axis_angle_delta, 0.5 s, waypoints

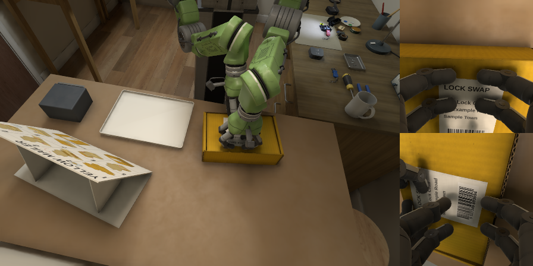R 479 -18 99, 31 16 -94, -95 -4 -32, 33, tips 19 -25 147, 18 25 146, -18 25 147, -18 -25 147. L 569 -23 71, 1 -1 -100, -5 -100 1, 20, tips 18 18 131, 18 -19 130, -18 -18 131, -18 18 131. Base. Camera 920 -183 642, -56 6 -82, 3 100 6

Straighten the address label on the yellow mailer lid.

right position: -4.0 -2.2 2.4; rotation: -0.38 -0.77 -0.52 3.4; gripper: 3.4; thumb: 0.0 0.0 0.0; index: 0.0 0.0 0.0; middle: 0.0 0.0 0.0; ring: 0.0 0.0 0.0
left position: -0.5 -0.2 0.1; rotation: 0.18 0.98 0.10 0.5; gripper: 2.7; thumb: 0.0 0.2 0.2; index: 0.0 -0.4 0.2; middle: 0.0 0.1 0.1; ring: 0.0 0.0 0.0
